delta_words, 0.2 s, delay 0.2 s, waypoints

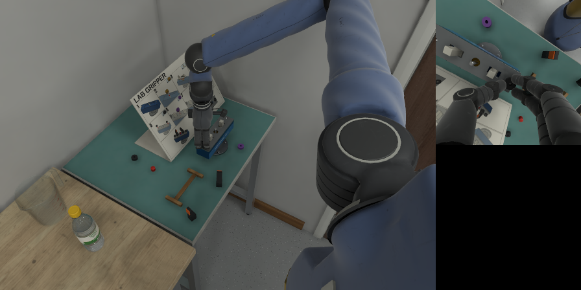R -49 951 832, 0 100 0, -6 0 -100, 9, tips 0 -16 176, 15 15 177, -15 17 177. Base. Camera 1071, 0 76 65, 100 0 0

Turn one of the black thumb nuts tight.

R right 1 down 1 near 1 cw 24 close 9t500504498i500499500m500499500 B500500500
